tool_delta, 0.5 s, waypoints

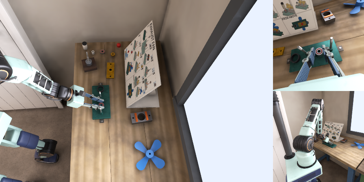R -120 1014 457, 72 69 8, 11 0 -99, 30. Base. Camera 1058, 7 88 47, 100 -8 0

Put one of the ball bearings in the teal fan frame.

R489500507500507500488
